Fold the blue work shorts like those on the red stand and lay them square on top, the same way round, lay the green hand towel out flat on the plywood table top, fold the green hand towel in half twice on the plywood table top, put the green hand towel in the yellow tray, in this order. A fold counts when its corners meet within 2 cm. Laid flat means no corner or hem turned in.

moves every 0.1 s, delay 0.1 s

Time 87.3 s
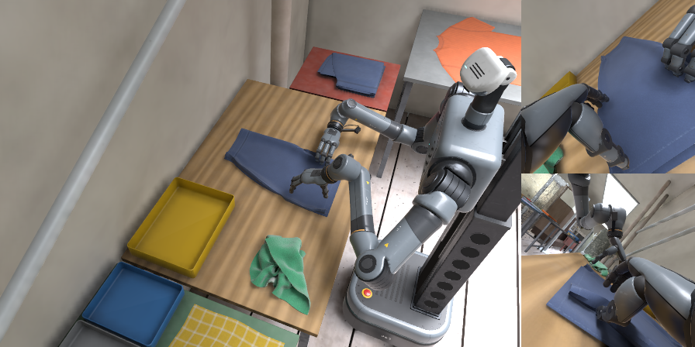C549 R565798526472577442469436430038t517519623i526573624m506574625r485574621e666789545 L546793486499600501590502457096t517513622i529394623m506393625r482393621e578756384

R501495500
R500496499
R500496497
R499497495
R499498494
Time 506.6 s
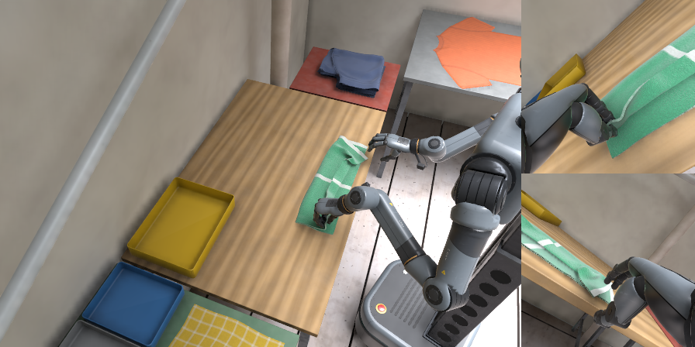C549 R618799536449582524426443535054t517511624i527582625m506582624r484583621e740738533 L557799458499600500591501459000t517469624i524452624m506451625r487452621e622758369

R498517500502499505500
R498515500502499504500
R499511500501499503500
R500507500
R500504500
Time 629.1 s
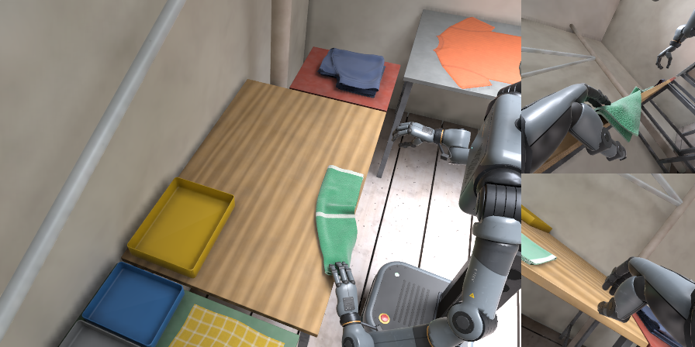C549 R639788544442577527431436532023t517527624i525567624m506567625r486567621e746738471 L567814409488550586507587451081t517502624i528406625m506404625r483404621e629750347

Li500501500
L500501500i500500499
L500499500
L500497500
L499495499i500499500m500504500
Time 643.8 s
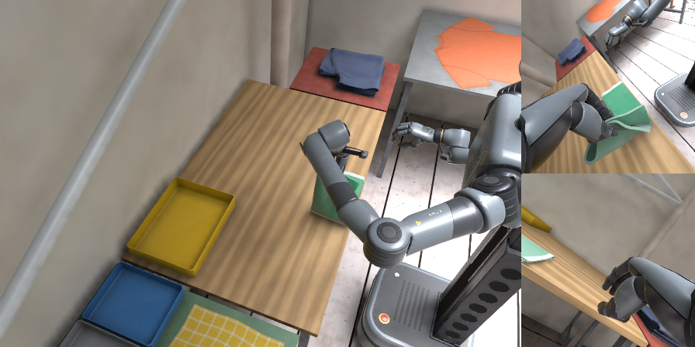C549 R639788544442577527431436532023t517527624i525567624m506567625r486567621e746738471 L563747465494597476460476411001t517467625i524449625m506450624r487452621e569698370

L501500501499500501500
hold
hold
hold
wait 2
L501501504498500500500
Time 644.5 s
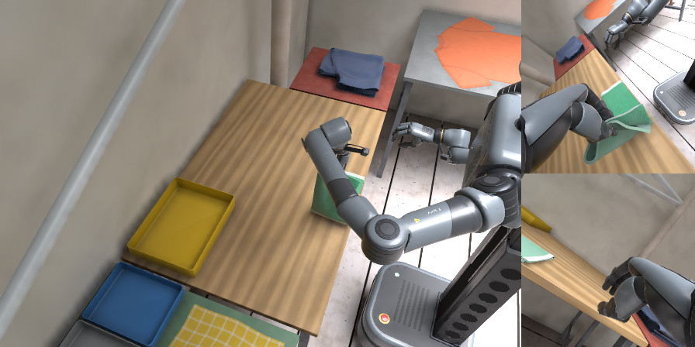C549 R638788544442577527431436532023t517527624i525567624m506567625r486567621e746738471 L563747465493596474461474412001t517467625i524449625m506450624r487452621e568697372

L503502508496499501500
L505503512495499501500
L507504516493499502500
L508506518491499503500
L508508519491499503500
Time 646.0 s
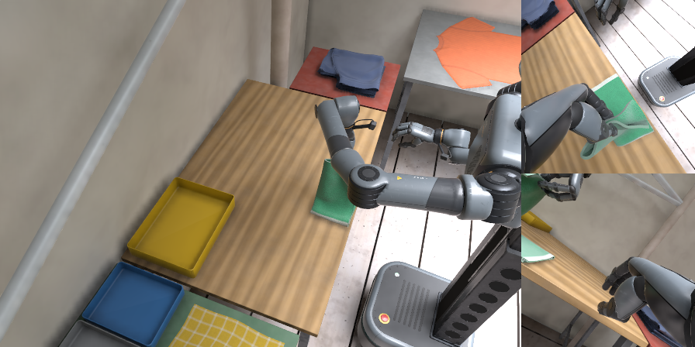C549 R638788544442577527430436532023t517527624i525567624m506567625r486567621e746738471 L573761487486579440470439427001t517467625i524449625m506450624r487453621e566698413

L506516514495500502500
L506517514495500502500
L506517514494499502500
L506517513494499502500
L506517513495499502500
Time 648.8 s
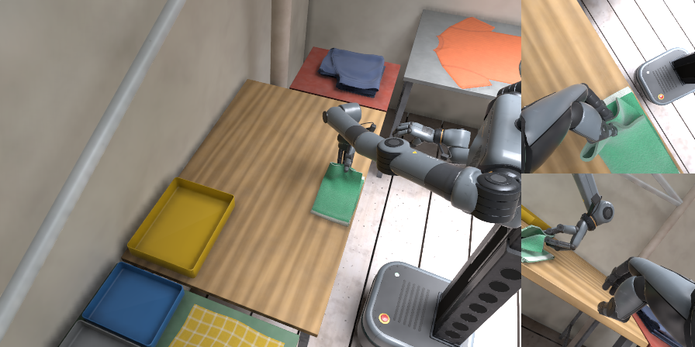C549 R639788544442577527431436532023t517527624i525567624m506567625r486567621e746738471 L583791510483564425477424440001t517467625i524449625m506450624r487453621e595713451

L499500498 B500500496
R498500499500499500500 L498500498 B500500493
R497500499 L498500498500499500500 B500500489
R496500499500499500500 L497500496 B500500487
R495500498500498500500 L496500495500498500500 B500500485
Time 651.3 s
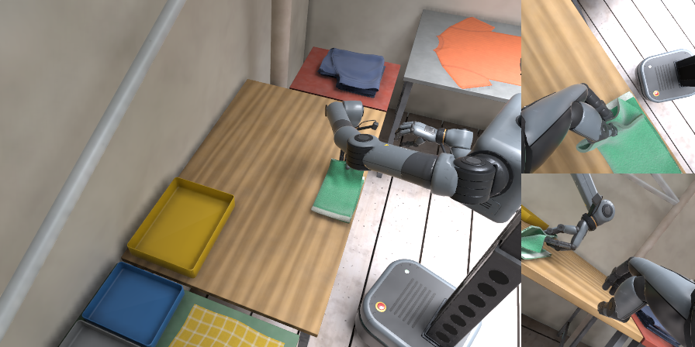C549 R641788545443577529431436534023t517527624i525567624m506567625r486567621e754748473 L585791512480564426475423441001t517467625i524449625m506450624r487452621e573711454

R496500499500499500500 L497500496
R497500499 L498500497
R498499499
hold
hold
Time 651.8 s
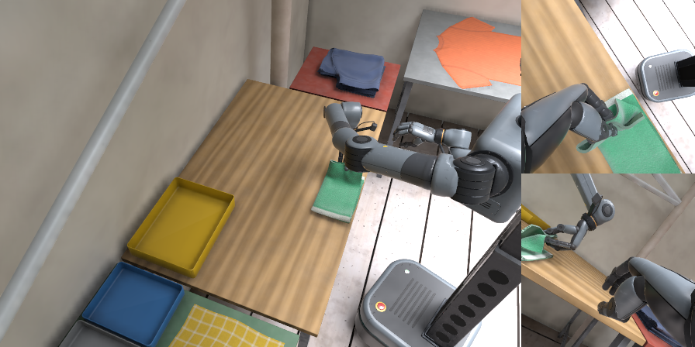C549 R640788544442577528431436533023t517527624i525567624m506567625r486567621e754748475 L583792511481564426476424440001t517467625i524449625m506450624r487452621e572711453

hold
L499500501499500499500
L497499502499500498500
L495499502499500496500
L494499503498499495500
L493499504497499495500
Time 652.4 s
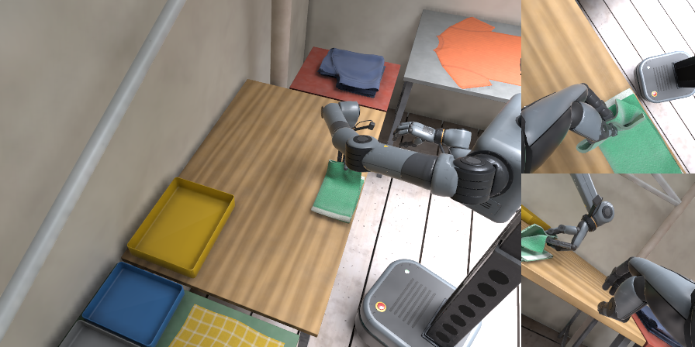C549 R640788544442577528431436533023t517527624i525567624m506567625r486567621e754748475 L582791511483564425473424441001t517467625i524449625m506450624r487452621e572712453

L493499505497500495500
L493500504497500495500
L494500504498500495500
L496499503498500496500
L497499502499500497500
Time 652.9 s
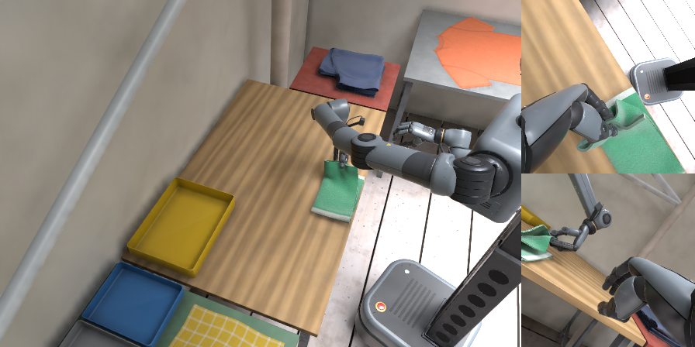C549 R640788544442577528431436533023t517527624i525567624m506567625r486567621e754748475 L579791514490561421466424445001t517467625i524449625m506450624r487452621e577714458

hold
L499500500
hold
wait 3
L501499499
L501499497499500500500
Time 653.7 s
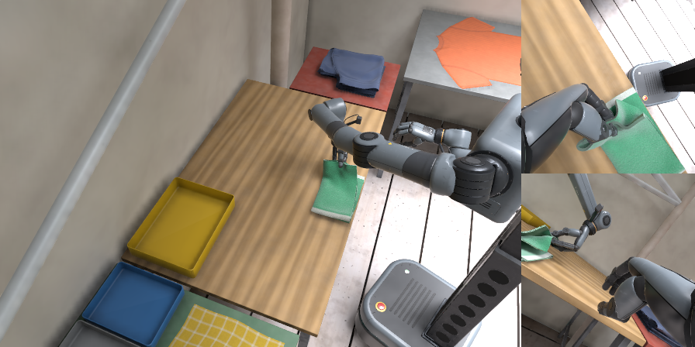C549 R640788544442577528431436533023t517527624i525567624m506567625r486567621e754748475 L578791514492560421464424446001t517467625i524449625m506450624r487452621e579714459

L502499496
L504498495
L505497494
L505497493
L505497493
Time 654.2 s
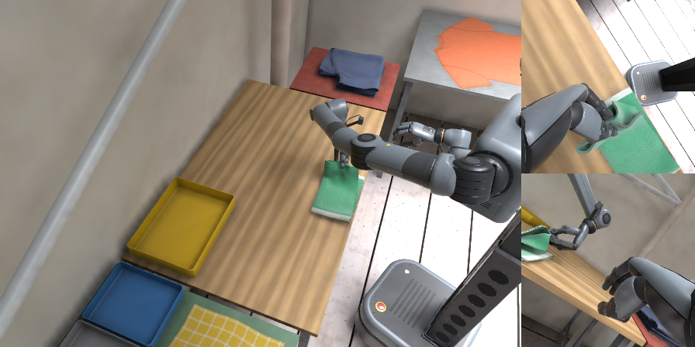C549 R640788544442577528431436533023t517527624i525567624m506567625r486567621e754748475 L580790512492560420464424446001t517467625i524449625m506450624r487453621e576714457

L505497493
L505497494
L505498495
L503498496499499500500
L502499497
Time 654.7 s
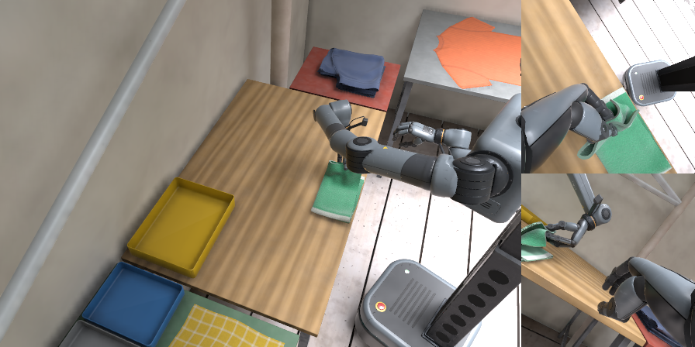C549 R639788544442577528431436533023t517527624i525567624m506567625r486567621e754748475 L582788509492560420465424446001t517467625i524449625m506450624r487453621e573713453

L501499498
hold
hold
hold
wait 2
L499497497501500500500
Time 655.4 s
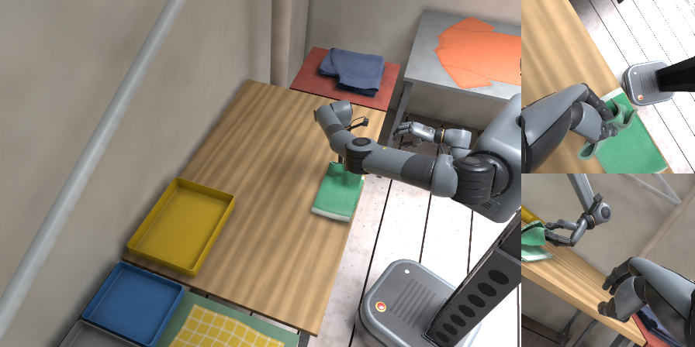C549 R640788544442577528431436533023t517527624i525567624m506567625r486567621e754748475 L583788508492559420465423446001t517467625i524449625m506450624r487453621e572713452

L498494494
L496491490502500501500
L495489487503500501500
L494487485503500501500
L493486483503500501500
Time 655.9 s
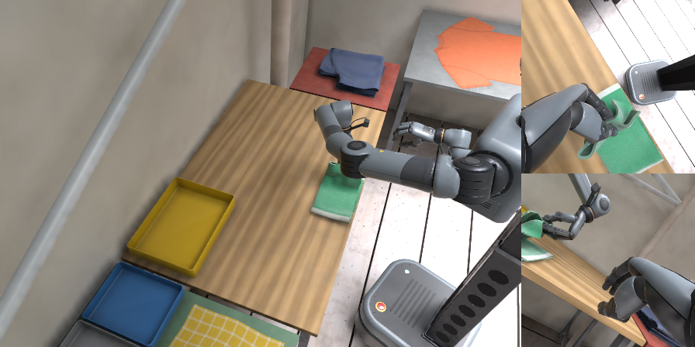C549 R640788544442577528431436533023t517527624i525567624m506567625r486567621e754748475 L581784503492562422466425443001t517467625i524449625m506450624r487453621e567710446

L493485483503500501500
L493485482503500501500
L493485482503500501500
L493486482502500501500
L493486482502500501500
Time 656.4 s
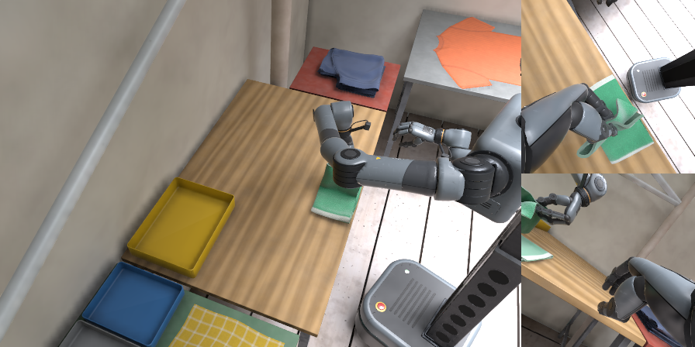C549 R639788544442577528431436533023t517527624i525567624m506567625r486567621e754748475 L577776494490567427467428439001t517467625i524449625m506450624r487452621e559705433

L492486482502500501500
L492486482502500501500
L492487482502499500500
L492487482502499500500
L492487482502500501500
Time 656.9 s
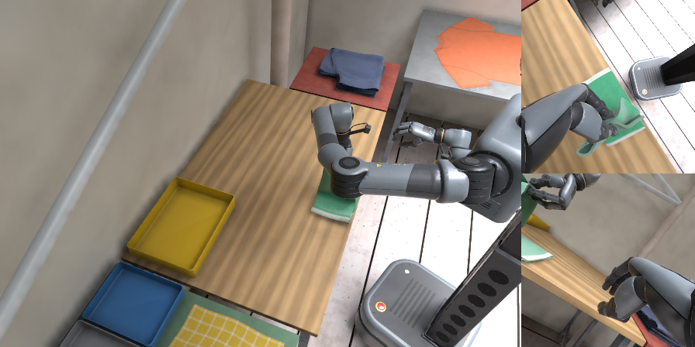C549 R640788544442577528431436533023t517527624i525567624m506567625r486567621e754748475 L573769484490570430469431435001t517467625i524449625m506450624r487452621e556699420

L493488483502500501500
L494490485502500500500
L495492488501500500500
L497495492
L498497496500500500500
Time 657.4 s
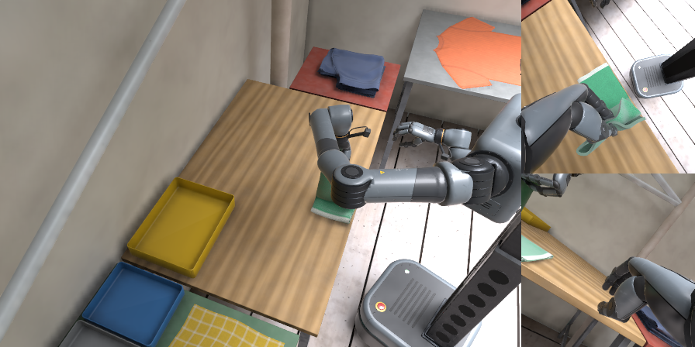C549 R639788544442577528431436533023t517527624i525567624m506567625r486567621e754748475 L569764476489573433469433433001t516467625i524449625m506450624r487452621e554695409

hold
hold
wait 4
L500497500
L500494500
L500489499
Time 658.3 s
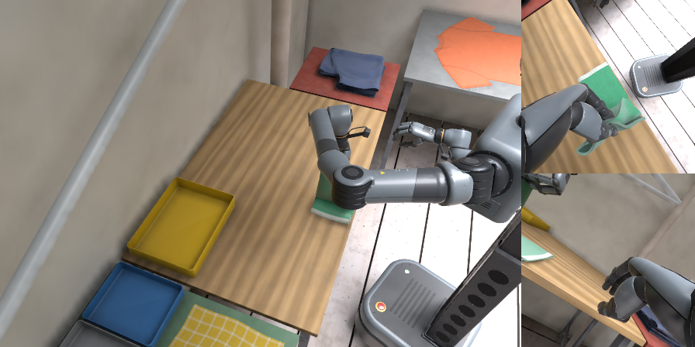C549 R639788544442577528431436533023t517527624i525567624m506567625r486567621e754748475 L569763476489573433469433433001t516467625i524449625m506450624r487452621e554694408

L500486497
L499484496
L498484495500499500500
L498483494
L497484492
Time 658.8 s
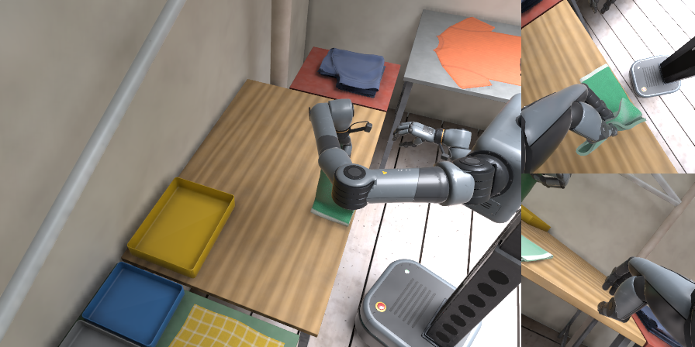C549 R640788544442577528431436533023t517527624i525567624m506567625r486567621e754748475 L568756474489573433470433432001t516467625i524449625m506450624r487452621e554691406

L496485490
L495487489
L494490489
L494492489
L496494491
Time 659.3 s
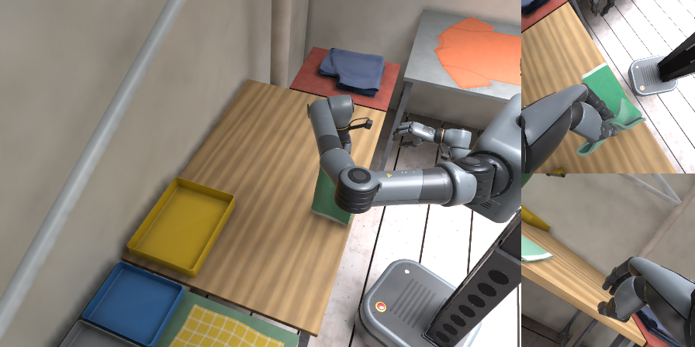C549 R640788544442577528431436533023t517527624i525567624m506567625r486567621e754748475 L566749469489573433470433432001t516467625i524449625m506450624r487452621e555687400

L497496493
hold
hold
hold
hold
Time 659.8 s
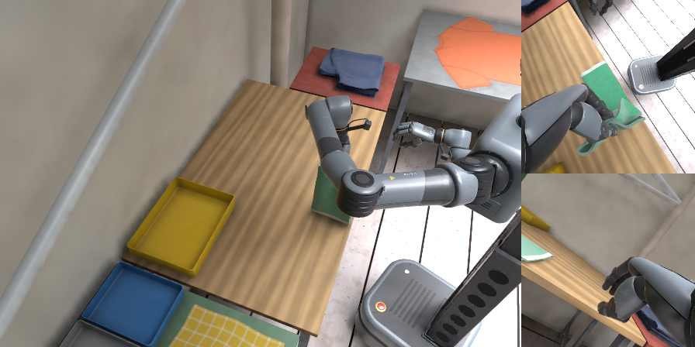C549 R639788544442577528431436533023t517527624i525567624m506567625r486567621e754748475 L564747466489573433470433432001t516467625i524449625m506450624r487452621e556686397

hold
hold
hold
hold
hold
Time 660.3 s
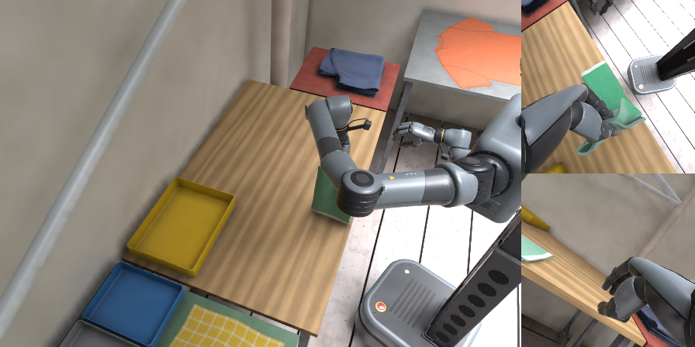C549 R640788544442577528431436533023t517527624i525567624m506567625r486567621e754748475 L564747466489573432470433432001t516467625i524449625m506450624r487452621e556686397

hold
hold
L499501498
L498502495500500501500
L497504493
L497505492
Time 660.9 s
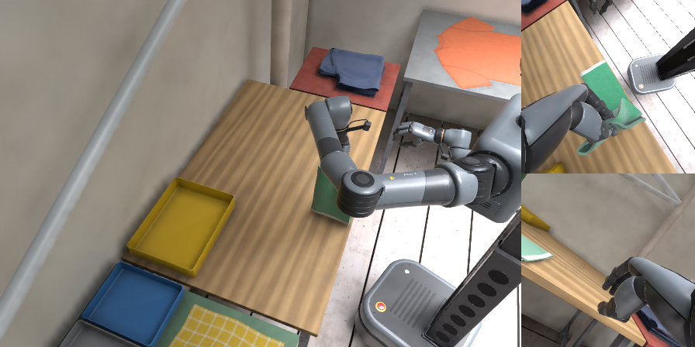C549 R639788544442577528431436533023t517527624i525567624m506567625r486567621e754748475 L564747465489573432470433432001t516467625i524449625m506450624r487452621e556686396

L498508495500501500500
L500509500
L503509506
L504508510
L505507512
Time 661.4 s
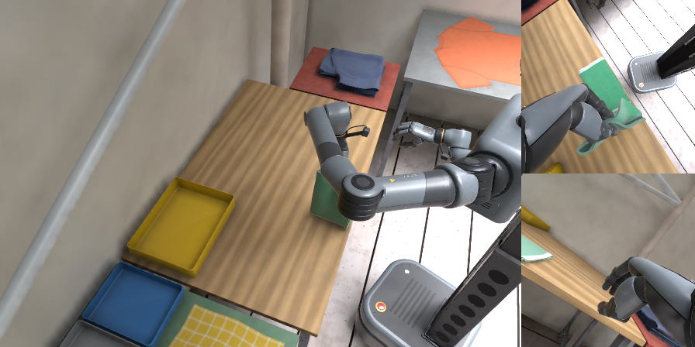C549 R639788544442577528431436533023t517527624i525567624m506567625r486567621e754748475 L563751464488573433470433432001t516467625i524449625m506450624r487452621e556687396

L505507512
L505508511
L505508511
L505509510
L505509510
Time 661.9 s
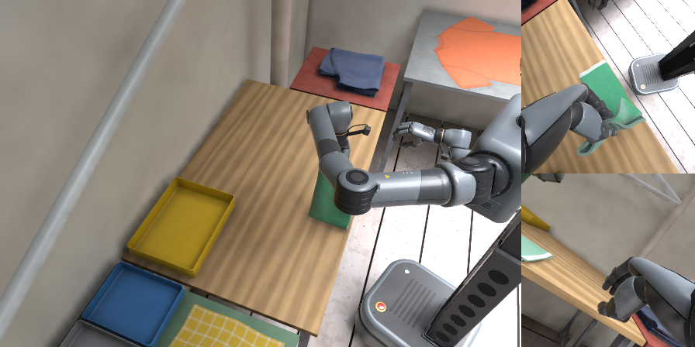C549 R639788544442577528431436533023t517527624i525567624m506567625r486567621e754748475 L566756470488573433470433433001t516467625i524449625m506450624r487452621e555690402

L505509510
L504509510
L504509509
L504508508
L503506506
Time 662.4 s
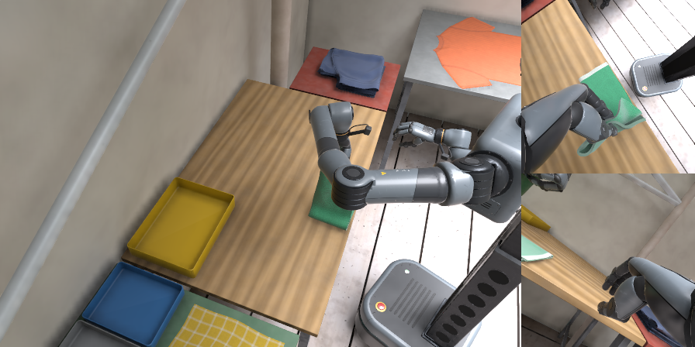C549 R639788544442577528431436533023t517527624i525567624m506567625r486567621e754748475 L569761476488573432470433433001t516467625i524449625m506450624r487452621e554694408

L502504504
hold
L501501500
hold
hold
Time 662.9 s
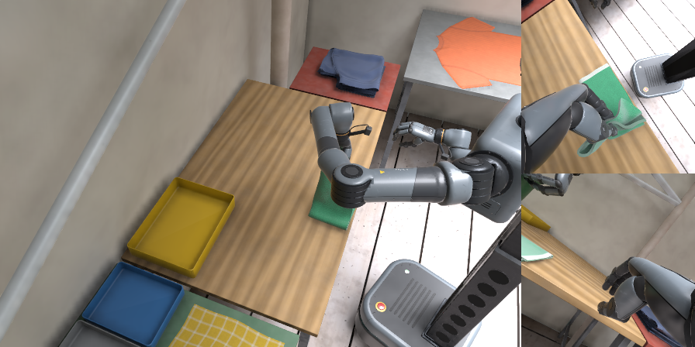C549 R639788544442577528431436533023t517527624i525567624m506567625r486567621e754748475 L569763478488573433470433432001t516467625i524449625m506450624r487452621e554695410

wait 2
L501501502
L502503505499500499500
L504505509498500499500
L505507512497500499500
L506508514497500499500
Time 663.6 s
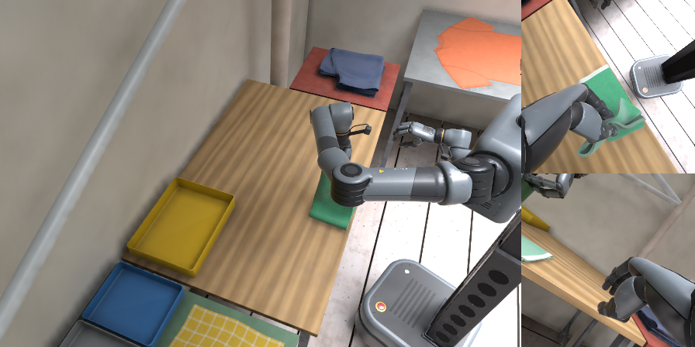C549 R639788544442577528431436533023t517527624i525567624m506567625r486567621e754748475 L571764479489572432469432433001t516467625i524449625m506450624r487452621e555696413

L506509514497500499500
L506509514497500500500
L506510514497500500500
L506511514498500499500
L506511513498500499500
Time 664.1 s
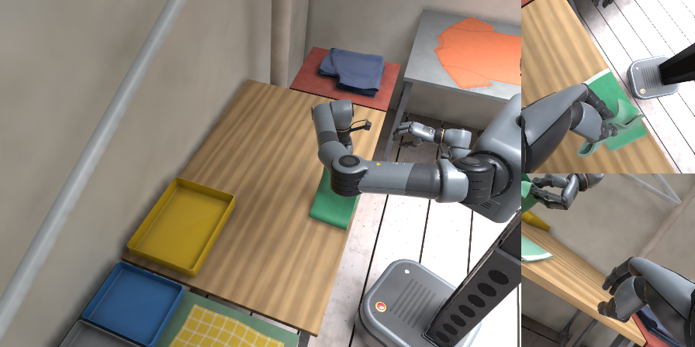C549 R640788544442577528431436533023t517527624i525567624m506567625r486567621e754748475 L574769487490568427469428438001t517467625i524449625m506450624r487452621e556700424

L506511513498500499500
L505512513498500499500
L505512513498500499500
L505512512498500499500
L505513512498501499500
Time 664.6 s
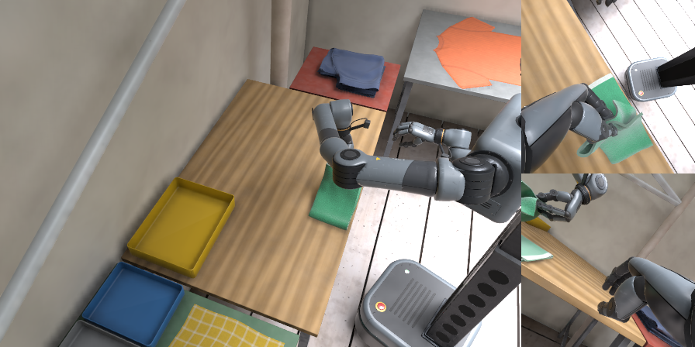C549 R640788544442577528431436533023t517527624i525567624m506567625r486567621e754748475 L577775494491565424467426441001t517467625i524449625m506450624r487452621e560705433

L505513512498501499500
L505513512498500499500
L505513511498500499500
L505513510
L504511509499500500500
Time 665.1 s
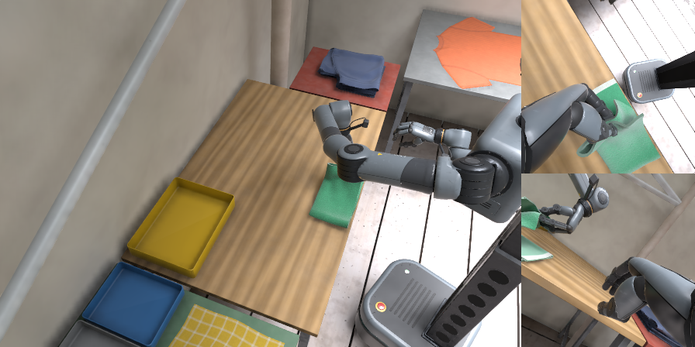C549 R640788544442577528431436533023t517527624i525567624m506567625r486567621e754748475 L580782500492561422465425444001t517467625i524449625m506450624r487452621e565709443

L503508507499500500500
L502506505499500499500
hold
hold
L500500500
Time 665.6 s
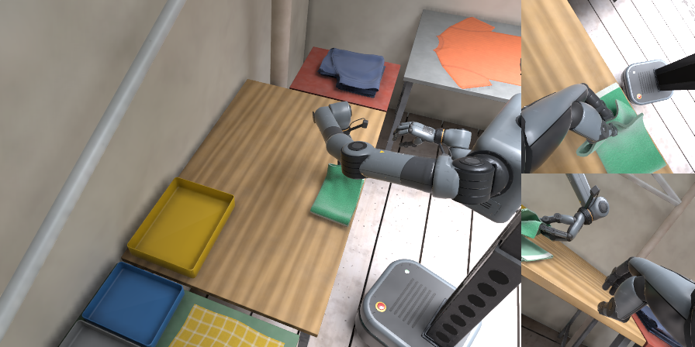C549 R640788544442577528431436533023t517527624i525567624m506567625r486567621e754748475 L581786503493560420464424446001t517467625i524449625m506450624r487452621e568712447

hold
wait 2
L501501501
L502502501
L504504502
L505505503
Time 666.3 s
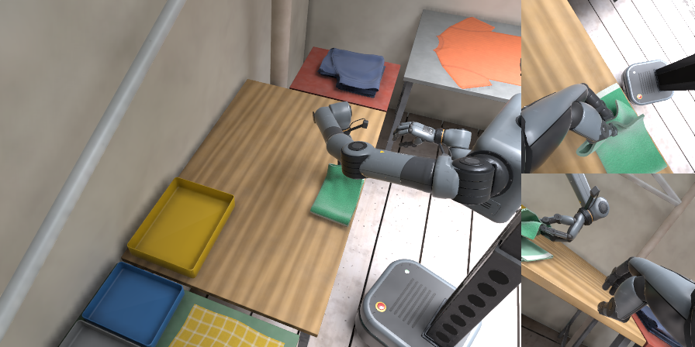C549 R639788544442577528431436533023t517527624i525567624m506567625r486567621e754748475 L582787504493560420465424446001t517467625i524449625m506450624r487452621e569712448

L506506503
L505507503
L505508503
L505508503500501501500
L505508503501501501500
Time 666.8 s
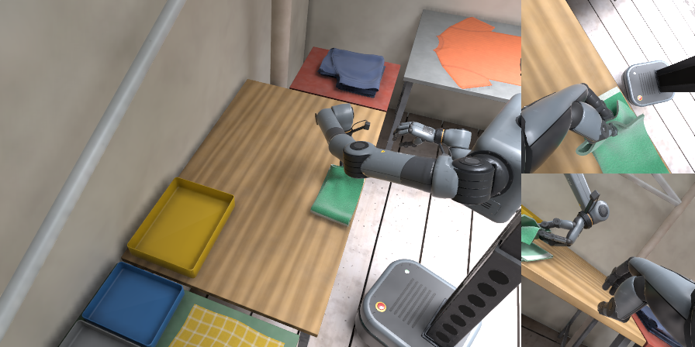C549 R640788544442577528431436533023t517527624i525567624m506567625r486567621e754748475 L585790505493560420464424446001t517467625i524449625m506450624r487452621e571714450

L505508503503500501500
L505508503505500501500
L504508502505500502500
L504507502504500501500
L503507502504500501500
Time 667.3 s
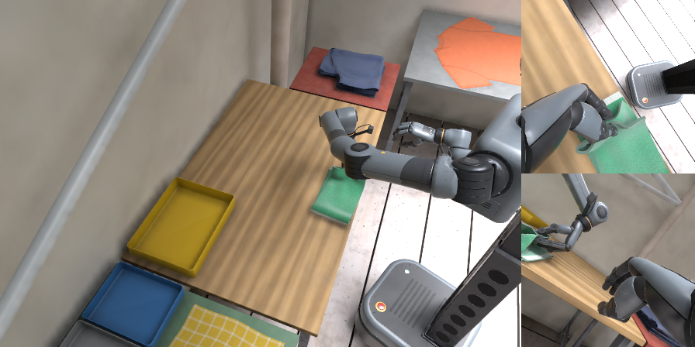C549 R639788544442577528431436533023t517527624i525567624m506567625r486567621e754748475 L587795507491564424466426442001t517467625i524449625m506450624r487452621e571716449

L502505502503500501500
L501504501502500501500
hold
hold
hold
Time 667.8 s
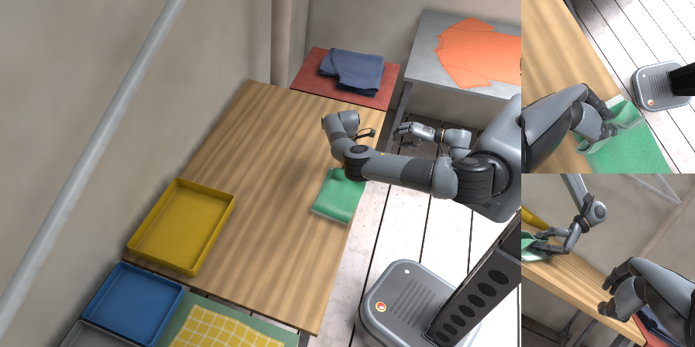C549 R640788544442577528431436533023t517527624i525567624m506567625r486567621e754748475 L588798508490568427467429438001t517467625i524449625m506450624r487452621e571716448

hold
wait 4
L500500501
L500500502501500501500
L499500504502500502500
L498500505502500502500
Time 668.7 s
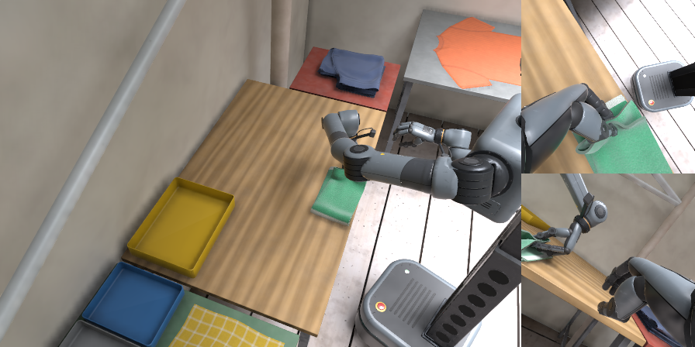C549 R639788544442577528431436533023t517527624i525567624m506567625r486567621e754748475 L588798508489568428467429438001t517467625i524449625m506450624r487452621e571716449

L498501506502500502500
L497501506503500503500
L497501506503500503500
L497500506503500503500
L498501506503500503500
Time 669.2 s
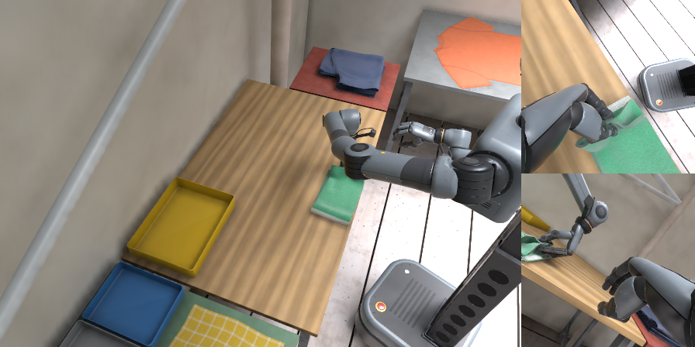C549 R640788544442577528431436533023t517527624i525567624m506567625r486567621e754748475 L587798512486571431471431434001t517467625i524449625m506450624r487452621e571716449

L498501505502500502500
L499501503501500502500
L499500503
L500500502501500501500
hold
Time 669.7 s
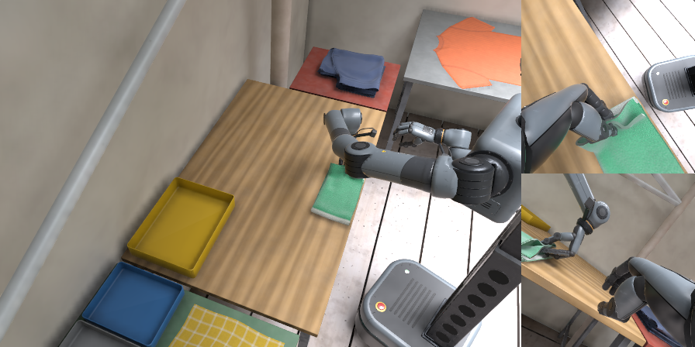C549 R640788544442577528431436533023t517527624i525567624m506567625r486567621e754748475 L586799514483573433473431432001t516467625i524449625m506450624r487452621e572715451

hold
hold
Lt503476491i499509496m500501499r499494500
L500499500t501496497i501489501m500487501r499484501
Lt500511499i502480500m500482501r498476500
Lt500515500i502480500m500485500
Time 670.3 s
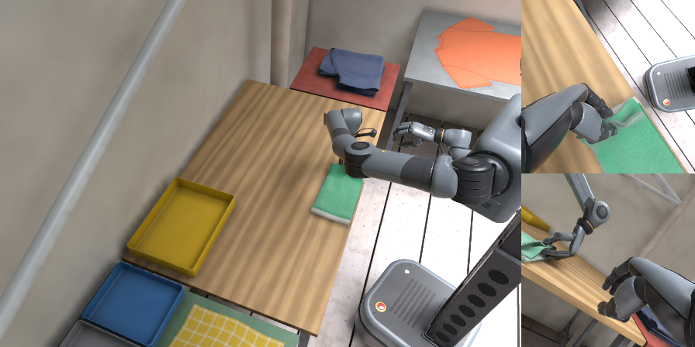C549 R640788544442577528431436533023t517527624i525567624m506567625r486567621e754748475 L586798514483573434474432432006t517465623i524443626m506442625r486442622e571715450

Lt500515500i501485498m500487499r499489499
Lt500506500i501494499m500493500
Li500499500
hold
Li500501500
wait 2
L500499499
hold
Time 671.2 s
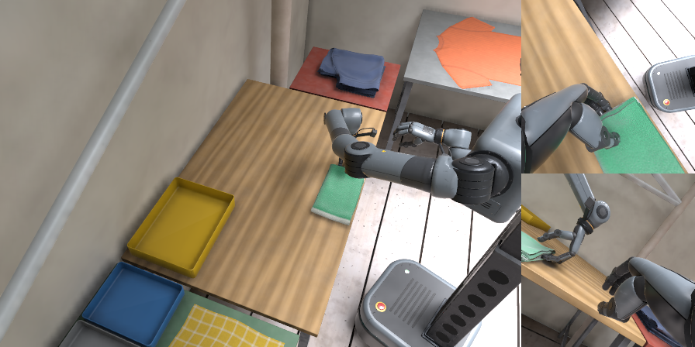C549 R640788544442577528431436533023t517527624i525567624m506567625r486567621e754748475 L586798514483573434474432432037t517480624i526427625m506427625r485427621e571715450

L500499500
L500499500
L500498500
hold
L500499500
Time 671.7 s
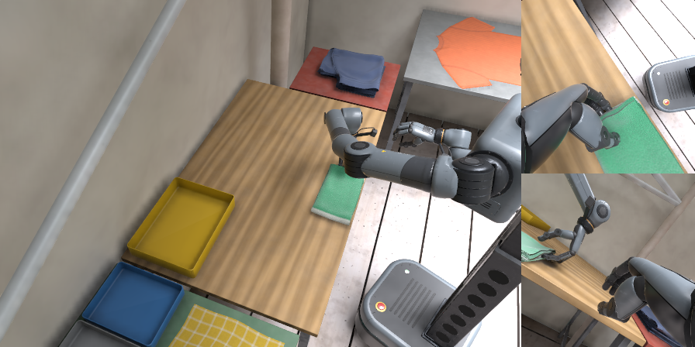C549 R640788544442577528431436533023t517527624i525567624m506567625r486567621e754748475 L586798514483573434473432432037t517480624i526427625m506427625r485427621e571715450

L500499500
hold
L500499500
hold
L500500501
L501500503
L502500505
L503499506
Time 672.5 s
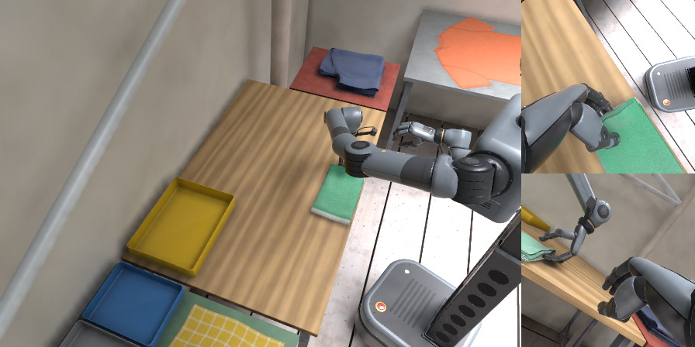C549 R639788544442577528431436533023t517527624i525567624m506567625r486567621e754748475 L586797515483573434474432432037t517480624i526427625m506427625r485427621e571714451

L504499507
L504499508
L504500509
L504499509
L504498509
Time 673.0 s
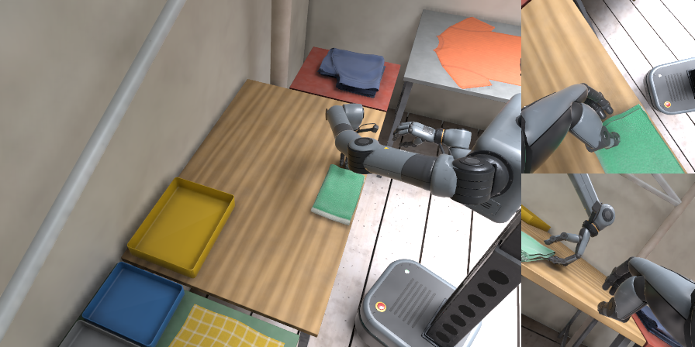C549 R640788544442577528431436533023t517527624i525567624m506567625r486567621e754748475 L588797519483573434474432432037t517480624i526427625m506427625r485427621e575715454

L504497509
L504496509
L504494509
L503491508
L503490507
